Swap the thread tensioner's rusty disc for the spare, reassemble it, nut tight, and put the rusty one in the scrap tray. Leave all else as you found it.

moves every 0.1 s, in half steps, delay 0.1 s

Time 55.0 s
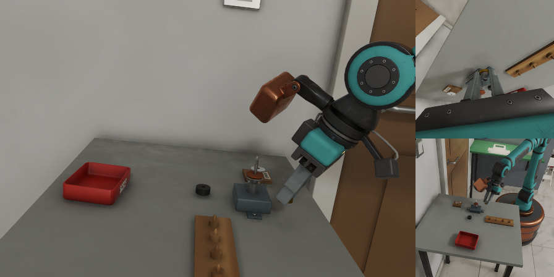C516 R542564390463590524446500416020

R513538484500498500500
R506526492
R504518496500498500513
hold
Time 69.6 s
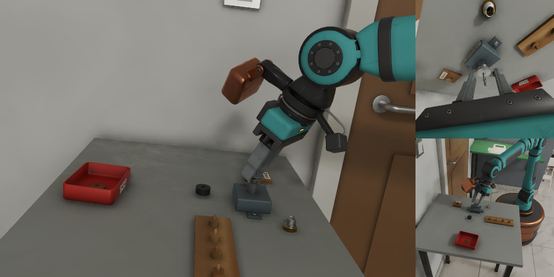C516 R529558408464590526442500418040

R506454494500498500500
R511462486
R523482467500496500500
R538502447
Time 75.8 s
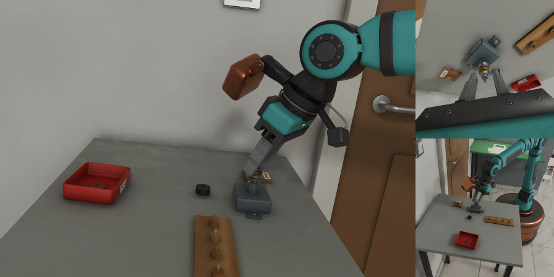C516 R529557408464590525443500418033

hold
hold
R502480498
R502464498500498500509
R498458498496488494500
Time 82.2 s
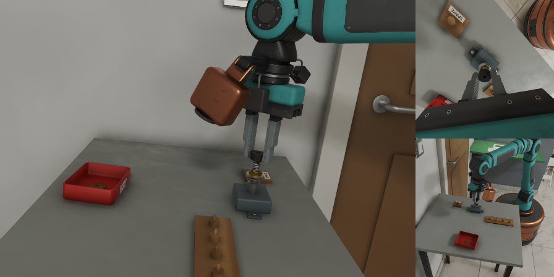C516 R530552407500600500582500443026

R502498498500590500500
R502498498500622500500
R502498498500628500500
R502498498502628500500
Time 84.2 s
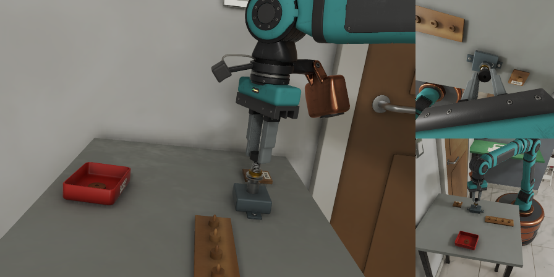C516 R530552407500600500462500593026

R502498498500620500500
R502498498500582500500
R502498498500540500500
hold
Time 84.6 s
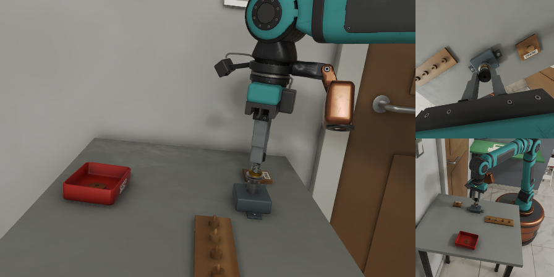C516 R530552407500600500534500594026

hold
hold
R502498500500498500510
R502498500500498500507
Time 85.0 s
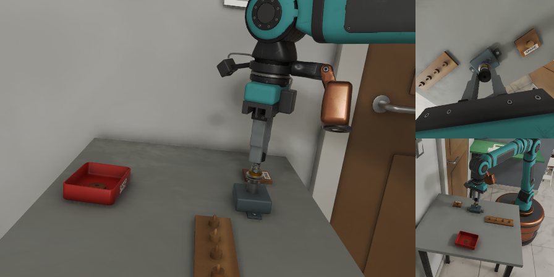C516 R530552407500600500538500592026

hold
hold
R502496498500476500500
R502496498500432500500
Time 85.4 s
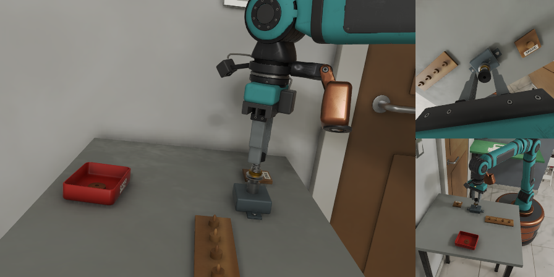C516 R530552407500600499537500593033

R502496498500392500500
R502496498500372500500
R502496498500370500500
R502496498500370502500
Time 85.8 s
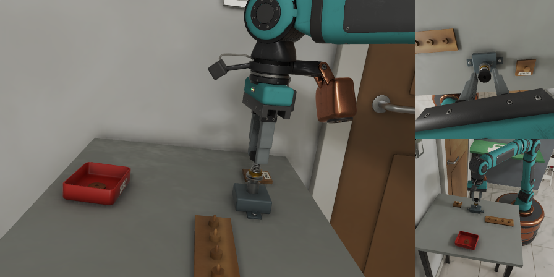C516 R530552407501600500472501596033

R502496498500370502500
R502496498500368502500
R502496498500368500500
R502496498500370500500
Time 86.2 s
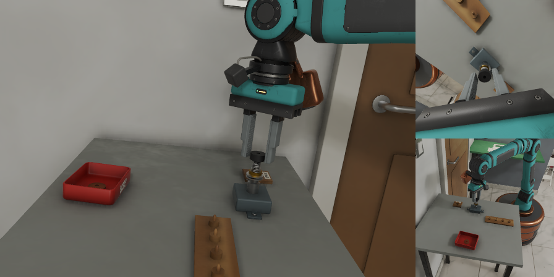C516 R530552407500600499410500544033

R504496498500370500500
R504496498500370502500
R502498500500370502500
R502498500500370502500
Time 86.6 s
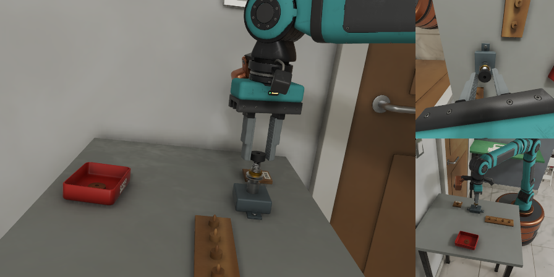C516 R530552407500600500412500453033

R502498500500370502500
R502496498500368502500
R502496498500370500500
R502496498500370500500
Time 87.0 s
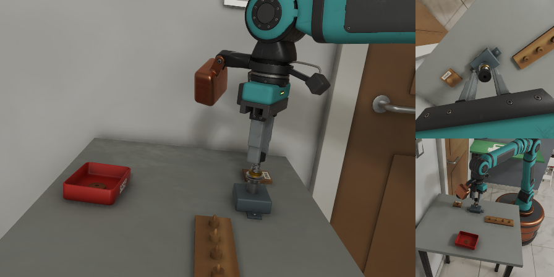C516 R530552407500600500466500406033

R502496498500370500500
R504496498498368500500
R504496498498370500500
R502498500498370500500
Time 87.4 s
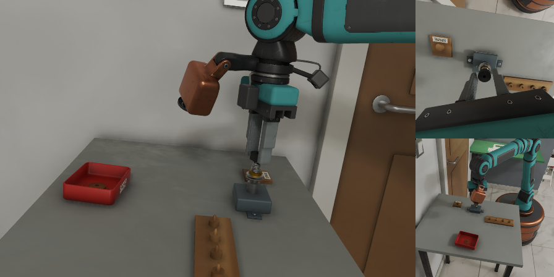C516 R530552407500600500556500417033

R502498500500370500500
R502498498500370500500
R502496498500370500500
R502496498498370500500
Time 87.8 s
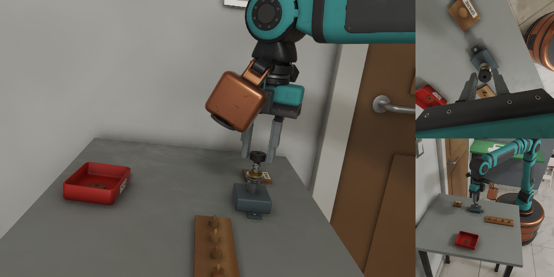C516 R530552407500600500597500475033

R502496500498368500500
R502498498498368500500
R502496498500394500500
R502496498500440500500
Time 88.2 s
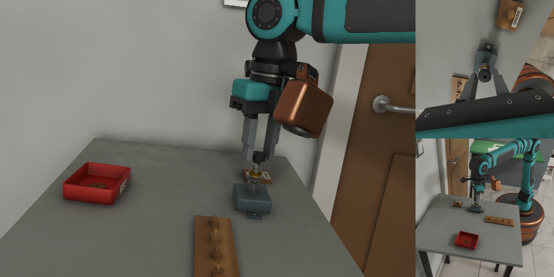C516 R530552407500600499583501555033

hold
hold
R502498498500500500467
hold
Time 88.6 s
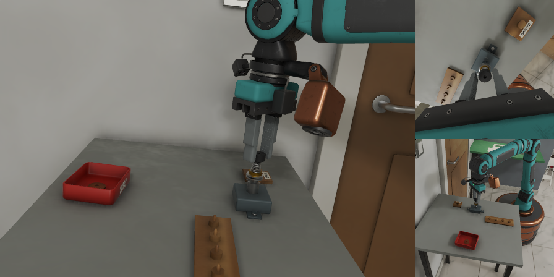C516 R530552407500600499573500568025

hold
hold
R502498498500526500500
R502498498502570500500
R502498498502608500500
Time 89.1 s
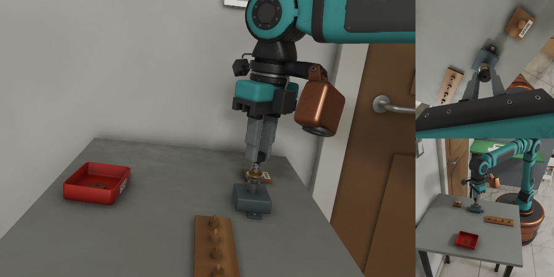C516 R530552407500600499575501566024

R502498498500626500500
R502498498500630500500
R502498498500632500500
R502498498500630500500
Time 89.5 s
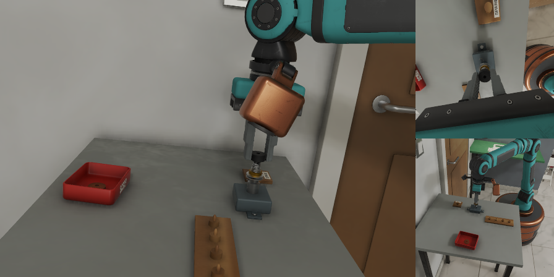C516 R530552407500600500600500498024

R502498498500630502500
R502498498502630502500
R502498498502632500500
R502498498502630500500
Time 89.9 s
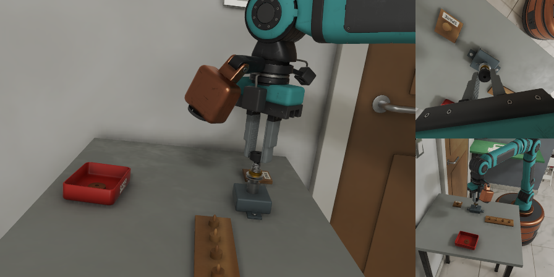C516 R530552407500600500557500418024

R502498498502630500500
R502498498502630500500
R502498498502632500500
R502498498502630500500
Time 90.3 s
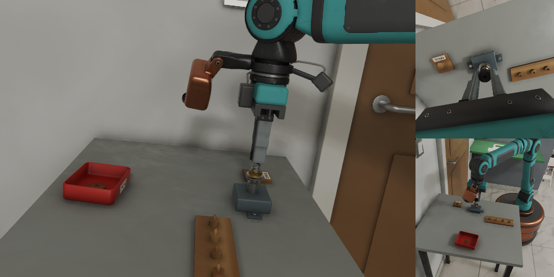C516 R530552407500600499488499401024

R502498498502630500500
R502498498502630498500
R502498498502632498500
R502498498502630498500
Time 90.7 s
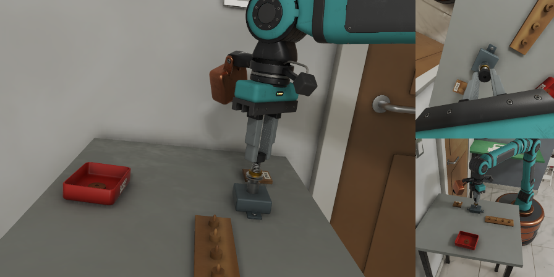C516 R530552407499600500418499442024

R502498498502630498500
R502498498500630498500
R502498498500632498500
R502498498500630500500
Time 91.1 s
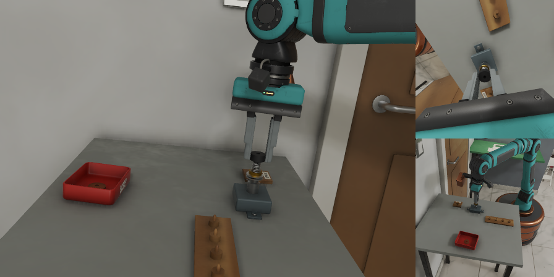C516 R530552407500600500402500522024

R502498498500630500500
R502498498500630500500
R502498498500632500500
R502498498500630500500
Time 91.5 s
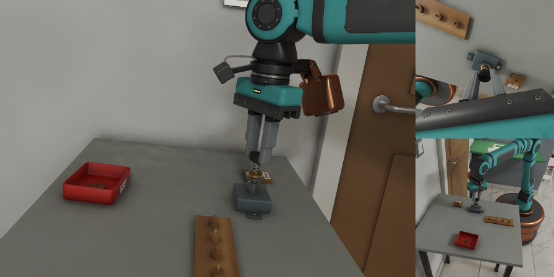C516 R530552407500600500460500592024

R502498498500630500500
R502498498500606500500
R502498498500562500500
hold
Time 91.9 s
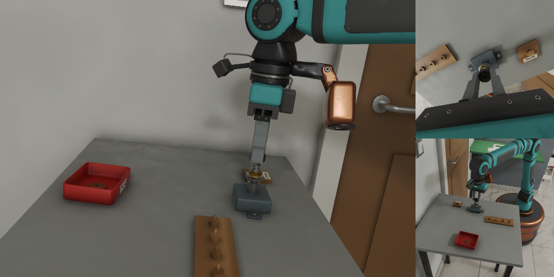C516 R530552407500600500534500594024

hold
hold
R502498498500500500510
R502498498500500500509
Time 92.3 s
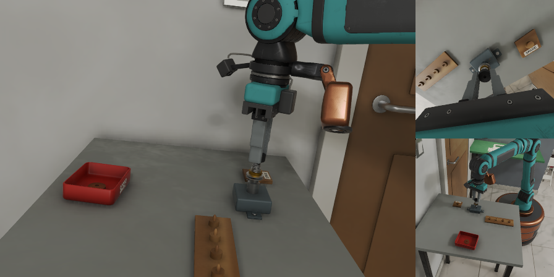C516 R530552407500600500538500593024

hold
hold
R502496500500492500500
R502496500500454500500
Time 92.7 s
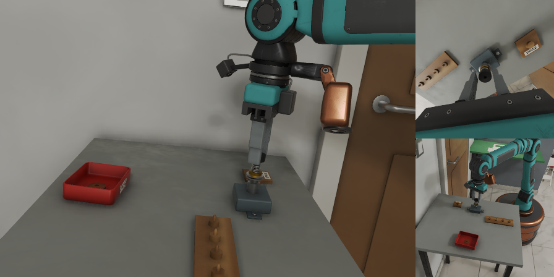C516 R530552407500600500538500593033

R502496498500410500500
R504496498500380500500
R504496498500370500500
R502496498500368500500
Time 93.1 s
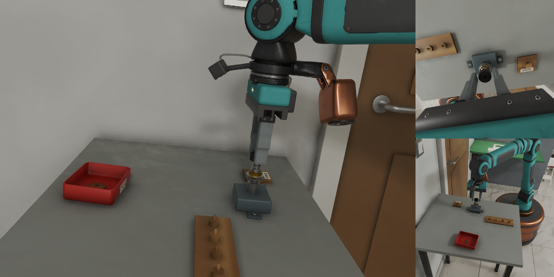C516 R530552407500600500483500598033

R502496498500368500500
R502498498500370500500
R502498498500370500500
R502498498500370502500
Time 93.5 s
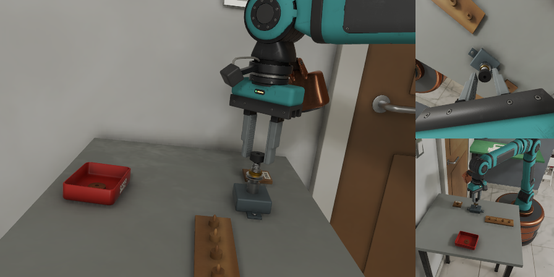C516 R530552407501600500415501553033

R502496498500370502500
R504496500500370502500
R502496500500370500500
R502496500500370500500
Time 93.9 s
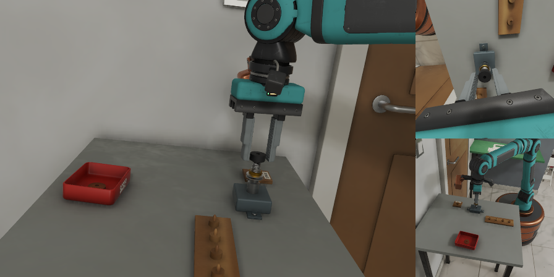C516 R530552407500600500404500472033

R502496498500370502500
R504496498500370502500
R504496498500370502500
R502498498500370500500
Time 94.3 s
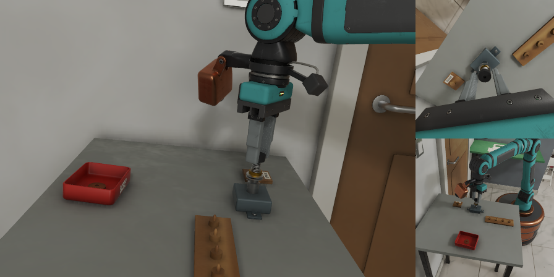C516 R530552407500600500465500406033

R502498498500370500500
R502498498498370500500
R502496500498370500500
R502496500498370500500
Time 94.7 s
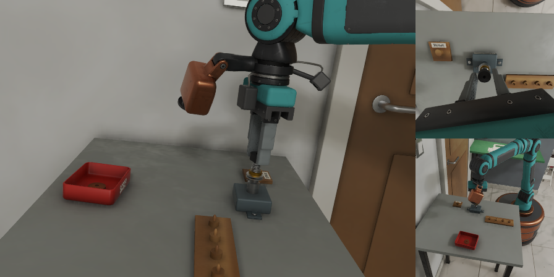C516 R530552407500600500537500407033

R502496500500368500500
R502496498500368500500
R502496498500370500500
R502498498498370500500
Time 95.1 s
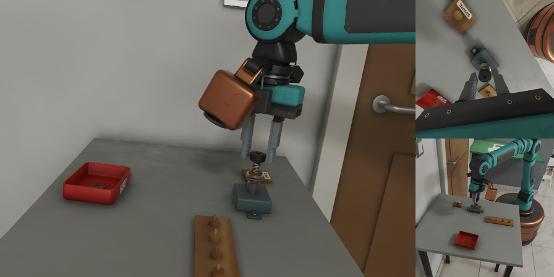C516 R530552407500600500594500465033

R502498498498370500500
R502498498498370500500
R502496498500378500500
R502496500500416500500
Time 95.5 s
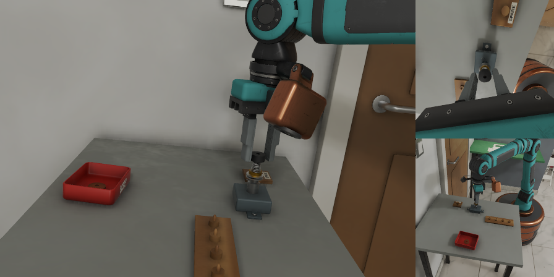C516 R530552407500600499584501554033

R502496500500460500500
hold
R502498498500500500467
hold
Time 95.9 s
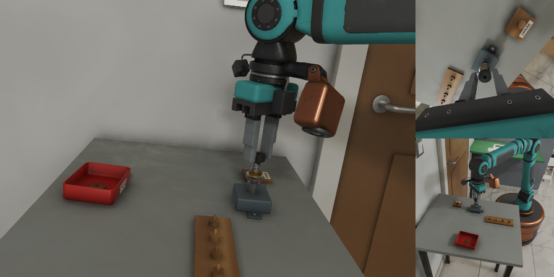C516 R530552407500600499573501568026

hold
hold
R502496498500508500500
R502496498502546500500
R502496498502590500500
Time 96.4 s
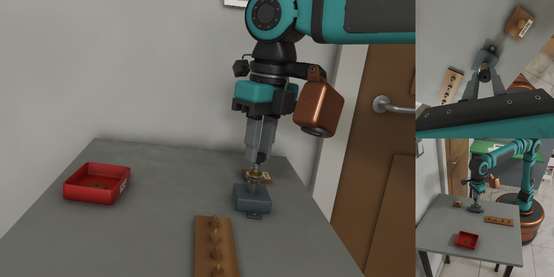C516 R530552407500600499579500561026

R502496498500620500500
R502496498500630500500
R502496498500630500500
R502496498500630500500
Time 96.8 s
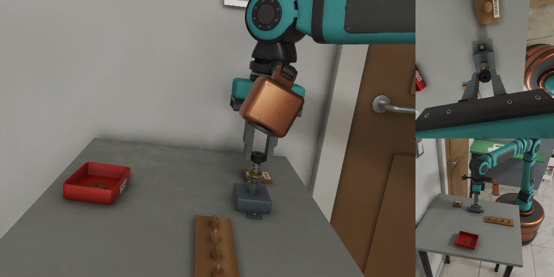C516 R530552407500600500599500487026

R502496498500630500500
R502496498500632500500
R502496498500632500500
R502496498502630500500
